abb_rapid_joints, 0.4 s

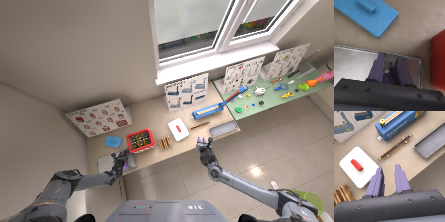R joints -7 47 -65 105 42 -45 -131, 323 -261 208, 63 -11 -77, -17 -99 0, 26. L joints 14 38 -114 58 39 -36 -71, 228 385 27, 58 19 -79, 31 -95 0, 26. Torso joints 686. Base. Head 0 69. Camera 216 0 1074, 36 0 -93, 0 -100 0
T_ROB_R: MoveAbsJ [-6.8,46.9,-65.0,105.0,41.8,-45.3,-130.7], vmax, fine, tool0;
T_ROB_R: g_MoveTo 25.9;
T_ROB_L: MoveAbsJ [13.7,38.1,-114.3,58.4,39.3,-36.2,-71.2], vmax, fine, tool0;
T_ROB_L: g_MoveTo 26.3;
Set_torso [686.4];
Set_base [0.0,0.0,0.0];
Set_head [0.1,68.7];

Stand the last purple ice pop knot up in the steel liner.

T_ROB_L: MoveAbsJ [13.8,37.8,-114.0,57.6,38.6,-35.8,-70.8], vmax, fine, tool0;
